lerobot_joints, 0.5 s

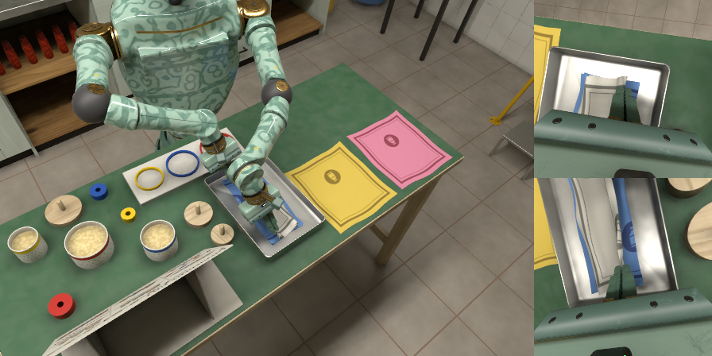R joints 112 12 -118 107 -130 58 -100, 488 34 885, 36 28 -89, 25 -95 -20, 2. L joints 87 -2 -78 43 77 -102 -91, 691 82 885, 37 27 -89, 24 -95 -19, 2. Torso joints 274. Base. Camera 1222 -202 1905, -55 26 -80, 37 93 5
{"right_j1.pos": 111.6, "right_j2.pos": 12.3, "right_j3.pos": -117.8, "right_j4.pos": 107.4, "right_j5.pos": -130.3, "right_j6.pos": 57.7, "right_j7.pos": -99.8, "right_grip.pos": 2, "left_j1.pos": 86.9, "left_j2.pos": -1.6, "left_j3.pos": -78.2, "left_j4.pos": 43.5, "left_j5.pos": 76.7, "left_j6.pos": -101.7, "left_j7.pos": -91.0, "left_grip.pos": 2, "t1.pos": 274.1, "forward.pos": 0.0, "left.pos": 0.0, "turn_left.pos": 0.0}

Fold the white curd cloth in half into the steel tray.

{"right_j1.pos": 116.3, "right_j2.pos": 7.0, "right_j3.pos": -115.7, "right_j4.pos": 105.3, "right_j5.pos": -124.6, "right_j6.pos": 62.8, "right_j7.pos": -102.8, "right_grip.pos": 0, "left_j1.pos": 87.7, "left_j2.pos": 6.7, "left_j3.pos": -75.3, "left_j4.pos": 56.5, "left_j5.pos": 80.5, "left_j6.pos": -107.0, "left_j7.pos": -86.3, "left_grip.pos": 1, "t1.pos": 274.1, "forward.pos": 0.0, "left.pos": 0.0, "turn_left.pos": 0.0}
